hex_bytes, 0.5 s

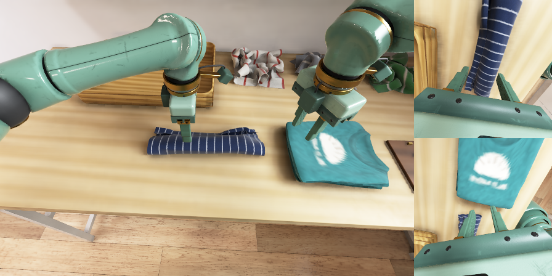R 215 348 277, 0 100 -1, 43 -1 -90, 34. L -47 386 313, 0 100 -1, 0 -1 -100, 64. Base. Head 3 54. Camera 1237, 0 81 58, 100 0 0

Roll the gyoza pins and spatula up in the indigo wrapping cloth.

8D8A437838027F253CBA798B89C8928167F77C6646800800800800800
